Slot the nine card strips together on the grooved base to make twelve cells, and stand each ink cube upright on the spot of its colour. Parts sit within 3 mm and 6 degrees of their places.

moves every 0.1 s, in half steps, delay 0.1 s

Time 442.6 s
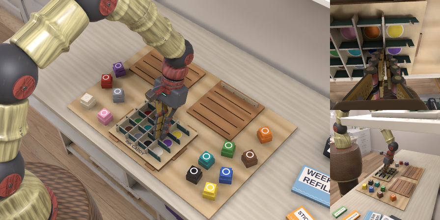C551 R474808481476594475573500431002e450657454

R496498499
hold
R496498499500500500510
R497498497500500500504
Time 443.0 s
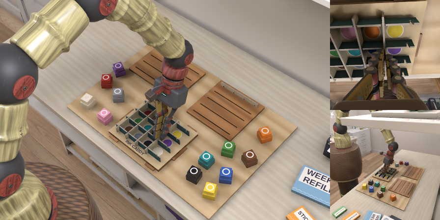C551 R474808481476594475572500431002e450657454

hold
hold
hold
hold
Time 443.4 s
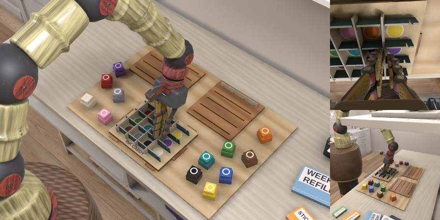C551 R474808481476594475572500431010e450657454

R498496499
R498484499
R500468500
R505442504500496500500
